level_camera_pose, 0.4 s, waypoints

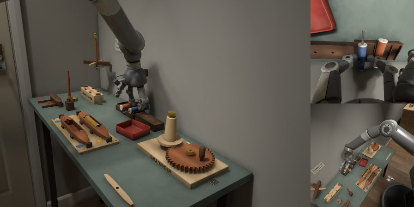R -67 396 1089, 8 99 15, -60 -7 80, 27, tips 0 -26 176, 30 124 157, 0 24 178, -30 124 157. Camera 454, 1 34 94, 100 -3 0
R483599522508599515440493580027t500500500i500500500m500500500r500500500

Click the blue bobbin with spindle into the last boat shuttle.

R484599522508599515440493580017t500505500m500494500
